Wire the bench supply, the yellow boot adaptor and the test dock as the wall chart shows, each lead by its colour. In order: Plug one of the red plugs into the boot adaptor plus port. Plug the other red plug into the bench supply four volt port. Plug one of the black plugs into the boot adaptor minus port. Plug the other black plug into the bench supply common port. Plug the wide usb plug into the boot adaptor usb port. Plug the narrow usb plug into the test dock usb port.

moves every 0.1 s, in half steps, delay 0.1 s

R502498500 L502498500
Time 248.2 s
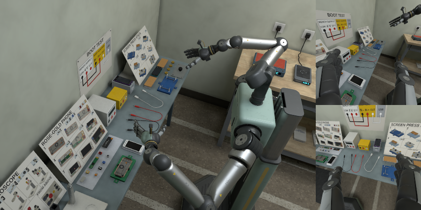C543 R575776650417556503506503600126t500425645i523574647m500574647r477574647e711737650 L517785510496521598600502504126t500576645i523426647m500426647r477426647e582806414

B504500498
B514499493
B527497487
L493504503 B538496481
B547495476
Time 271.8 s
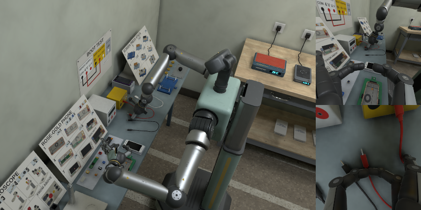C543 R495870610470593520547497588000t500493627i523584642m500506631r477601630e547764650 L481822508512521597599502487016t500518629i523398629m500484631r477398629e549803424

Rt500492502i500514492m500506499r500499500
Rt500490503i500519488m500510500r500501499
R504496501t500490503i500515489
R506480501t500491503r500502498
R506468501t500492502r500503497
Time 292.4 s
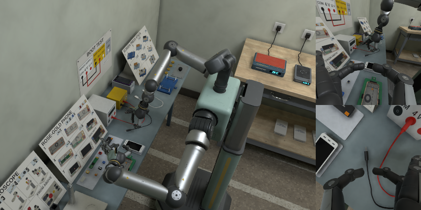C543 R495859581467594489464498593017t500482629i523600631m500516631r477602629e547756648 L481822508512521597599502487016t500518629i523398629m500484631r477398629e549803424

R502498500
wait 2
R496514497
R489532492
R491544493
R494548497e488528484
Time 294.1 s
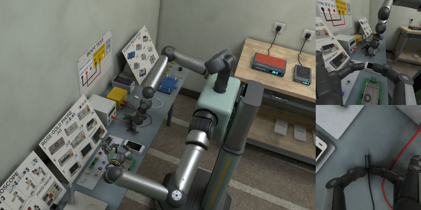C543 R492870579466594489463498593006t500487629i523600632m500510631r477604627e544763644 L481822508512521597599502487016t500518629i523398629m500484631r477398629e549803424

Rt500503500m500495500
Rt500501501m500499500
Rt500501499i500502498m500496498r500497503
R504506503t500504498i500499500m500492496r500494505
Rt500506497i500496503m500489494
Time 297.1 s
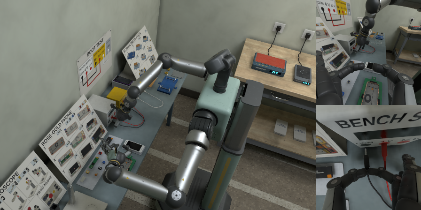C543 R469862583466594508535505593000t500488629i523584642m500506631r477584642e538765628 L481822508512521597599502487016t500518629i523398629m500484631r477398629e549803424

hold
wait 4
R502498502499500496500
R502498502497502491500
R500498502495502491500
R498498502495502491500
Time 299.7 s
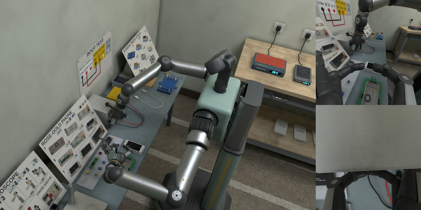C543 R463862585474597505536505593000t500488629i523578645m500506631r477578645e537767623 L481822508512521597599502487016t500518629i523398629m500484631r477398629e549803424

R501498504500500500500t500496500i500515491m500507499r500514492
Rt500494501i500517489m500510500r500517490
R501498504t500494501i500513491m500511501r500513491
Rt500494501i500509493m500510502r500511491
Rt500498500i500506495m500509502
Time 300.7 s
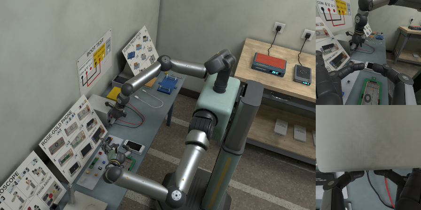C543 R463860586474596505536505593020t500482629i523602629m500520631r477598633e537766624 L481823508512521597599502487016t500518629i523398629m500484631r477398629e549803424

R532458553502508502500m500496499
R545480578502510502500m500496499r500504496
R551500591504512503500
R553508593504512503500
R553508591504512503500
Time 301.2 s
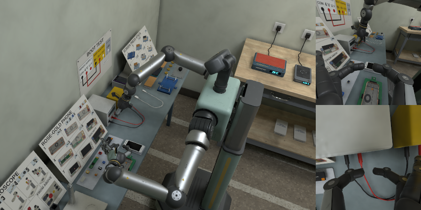C543 R472853601473596509543504590017t500482629i523602629m500517631r477598633e543759641 L481822508512521597599502487016t500518629i523398629m500484631r477398629e549803424

R555506591506512501500r500504496
R555506593506512501500e541492565
R553506593504512503500e545490563
R553508593504512503500
R553508593506512503500r500504496
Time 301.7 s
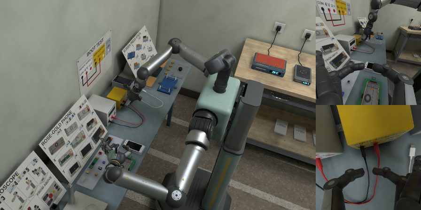C543 R486855626472595516553501585016t500482629i523602629m500516631r477598633e555757661 L481823508512521597599502487016t500518629i523398629m500484631r477398629e549803423

R551508591506512501500
R550506586504512501500
R543506573504510501500
R531504551504506501500r500504496
R518502529502504500500
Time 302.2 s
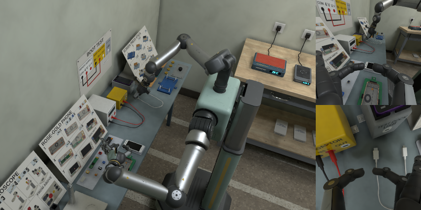C543 R500858650472593523562499579016t500482629i523602629m500516631r477597634e569758676 L481822508512521597599502487016t500518629i523398629m500484631r477398629e549803423

R510500516
hold
R504498503
Rr500504497
hold
hold
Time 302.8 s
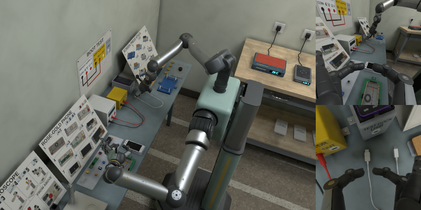C543 R502858654473593525563498578016t500482629i523602629m500516631r477597634e572758678 L481822508512521597599502487016t500518629i523398629m500484631r477398629e549803423

R495516505r500504496
R491534509
R493548507500498500500r500504497
R497548504r500502498
R500538502r500504497
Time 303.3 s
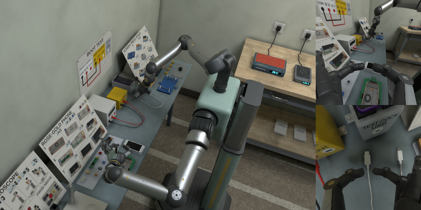C543 R501865655473593525563498578016t500482629i523602629m500516631r477600632e571762678 L481823508512521597599502487016t500518629i523398629m500484631r477398629e549803423

R502524500
Rr500501499
Rr500501499
hold
Rt500502501m500496500r500499501
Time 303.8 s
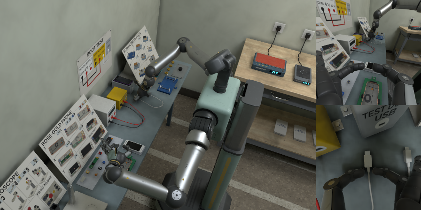C543 R500870655473593525562497578016t500483628i523602629m500516631r477604628e569765677 L481822508512521597599502487016t500518629i523398629m500484631r477398629e549803423

R504504503t500504501m500495500
Rm500495500
Rt500504501m500495500
Rm500495500
Rt500503501m500495500
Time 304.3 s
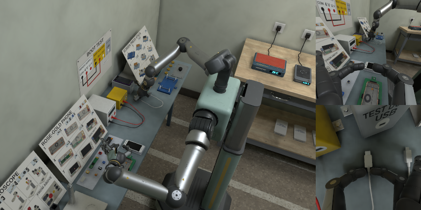C543 R500870655473593525562498578008t500486628i523602629m500512631r477604627e569766677 L481822508512521597599502487016t500518629i523398629m500484631r477398629e549803423

Rt500503500m500495500
Rt500504500m500495500
Rt500500499m500497498r500498502
Rt500503498i500497503m500493496r500496503
Rt500506496i500494505m500489493r500493506
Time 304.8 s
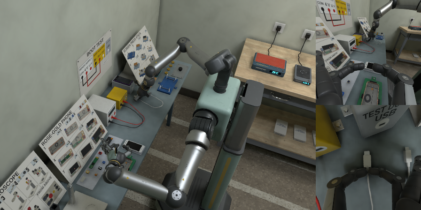C543 R500870655473593525562498578001t500488629i523602629m500507631r477604628e569765677 L481822508512521597599502487016t500518629i523398629m500484631r477398629e549803423

hold
Ri500494505r500494505
Ri500494505r500494505
R504506501498500502500i500493505
hold
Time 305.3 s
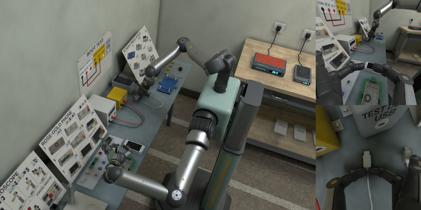C543 R500870655473593525563497578001t500488628i523596635m500507631r477603628e569765677 L481822508512521597599502487016t500518629i523398629m500484631r477398629e549803423

hold
R502486500i500493504r500494505
R502464500e511476506
R499434496498496502500t500506497i500493504m500490494r500494505e514460504
R496418487498490502500t500504498i500493504m500493496r500494505e514454502
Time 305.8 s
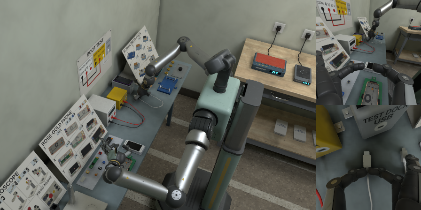C543 R500867655473593525562498578001t500488629i523589640m500507631r477598632e570763677 L481823508512521597599502487016t500518629i523398629m500484631r477398629e549803423

R484442471498480500500t500503499i500493504m500494497r500494505
R472478455498470498500i500496502r500493505
R469508451498466498500i500499500r500494504
R475520454498468498500i500502499
R484528471500480500500r500497502
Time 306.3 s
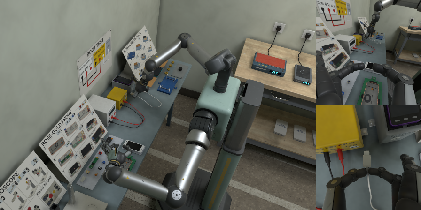C543 R494856646469594517544498590001t500488629i523581643m500507631r477590639e569757675 L481822508512521597599502487016t500518629i523398629m500484631r477398629e549803423

R496532487500492500500
R500520498
hold
R504500501
hold
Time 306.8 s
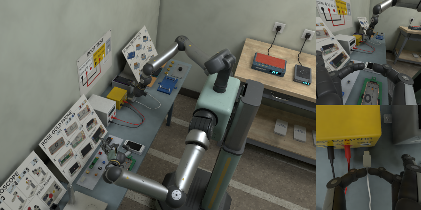C543 R492862642469594514536498593001t500488629i523584642m500507631r477587641e565760673 L481822508512521597599502487016t500518629i523398629m500484631r477398629e549803423

hold
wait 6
R493498505498496500500
R484496510498492500500
R485496508
R489498506500498500500
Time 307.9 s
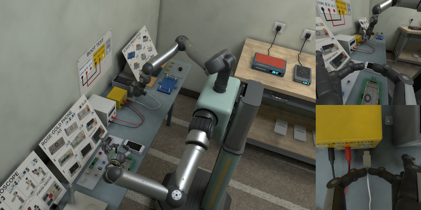C543 R491862643468594513534499594001t500488629i523584642m500507631r477587641e566761674 L481822508512521597599502487016t500518629i523398629m500484631r477398629e549803423

R491498505
R491498505
R487498506t500504498
R485496506t500505497i500498501m500493496r500499500
R485496508i500497502m500492495r500498501
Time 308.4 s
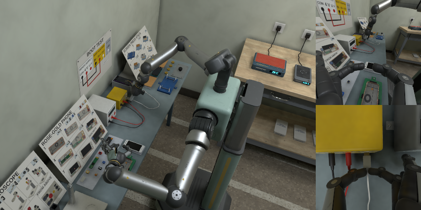C543 R487862644469594512532499595001t500488629i523584642m500507631r477587641e565761673 L481822508512521597599502487016t500518629i523398629m500484631r477398629e549803423

R485496508t500506496i500496502m500491494r500497501
R485496508m500490494r500496502
R489498506t500507496m500489493r500496502
Ri500497501r500495502
hold
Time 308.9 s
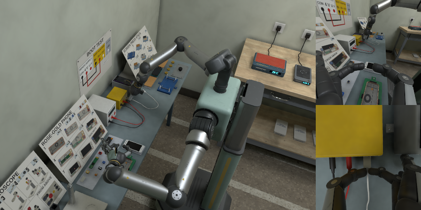C543 R486862644469594512532498595001t500488629i523581644m500507631r477583643e564761672 L481822508512521597599502487016t500518629i523398629m500484631r477398629e549803424

Ri500496501r500497501
hold
Rt500505497i500497501m500491495
R495498505t500502499i500499501m500497498
R500498502t500499500i500500501m500501500
hold
R500498502500500500500t500498500m500501500
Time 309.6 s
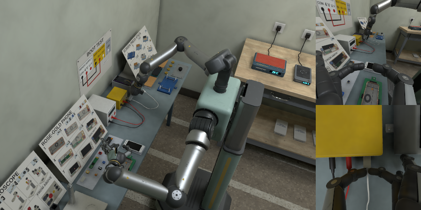C543 R486862644469594512533498595001t500488629i523581643m500507631r477578645e564761672 L481822508512521597599502487016t500518629i523398629m500484631r477398629e549803424

Ri500500499m500502500
Rt500496500m500504500
Rt500491501i500505497m500511500r500508496
Rt500491501i500509495m500511500r500514493
Rt500491501i500516490m500507500r500514492
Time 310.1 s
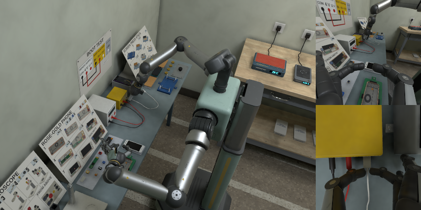C543 R486862644469594512533498594009t500485628i523581643m500511631r477579644e564761672 L481822508512521597599502487016t500518629i523398629m500484631r477398629e549803423

Rt500497500i500516489m500501500r500513491
R502484502t500502500i500514490r500511491
R504468503t500504500i500514488r500509493
R520448501t500504500i500505496m500499500
R540436500i500501500r500503498
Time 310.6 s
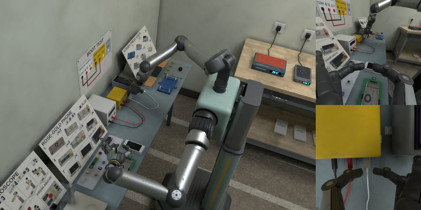C543 R485860645469594512533498594020t500479629i523601631m500517631r477598633e565759672 L481823508512521597599502487016t500518629i523398629m500484631r477398629e549803423

R562434503500500502500e546460527
R578440506499500504500i500498502e561462536
R586442505499498504500
R586444505500498502500
R582446504500500502500
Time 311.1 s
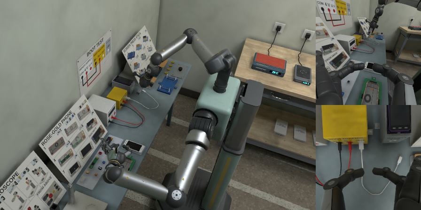C543 R500843645466593512532499595017t500482629i523603629m500516631r477603629e580749681 L481822508512521597599502487016t500518629i523398629m500484631r477398629e549803423

R576450504
R560462503500500500500
R540474502500500500500
R522488501
R508496501
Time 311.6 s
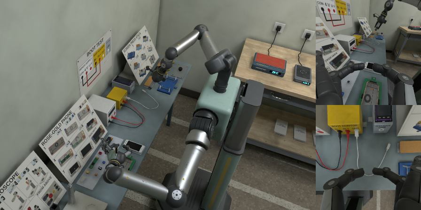C543 R520830645464592512532500595017t500482629i523603629m500516631r477602629e595745687 L481822508512521597599502487016t500518629i523398629m500484631r477398629e549803423

hold
hold
hold
R502494500e498492498 L504494501
R502488500e500484498 L504488501e498492502
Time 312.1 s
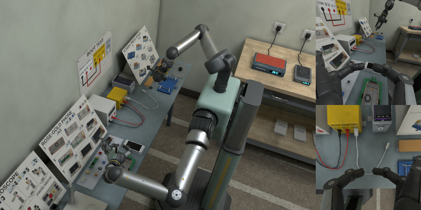C543 R521830645464593512532500595017t500482629i523603629m500516631r477602629e596745687 L481822508512521597599502487016t500518629i523398629m500484631r477398629e549803423

R502480500e500480500 L504480501e498484502
R502472500e500474500 L502470500e498472502
R504464501e498466500 L502462502e498464502
R504458501e500460500 L504456501e498458502
R502452500e500456500 L504450501e498456500
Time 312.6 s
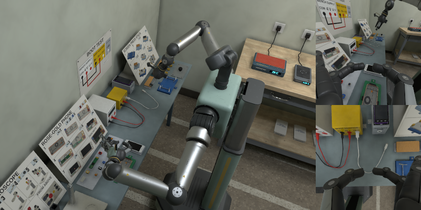C543 R521822645464593512532500595017t500482629i523603629m500516631r477602629e596739687 L481815508512521597599502487016t500518629i523398629m500484631r477398629e549798424

R502450500e500456498 L504450501e498458500
R502452500e500458500 L502452500e498460500
R502460500e498462500 L502460500e498460502
R502462502e498464500 L502462502e498460502
R502460502e500462500 L504458503e498460500
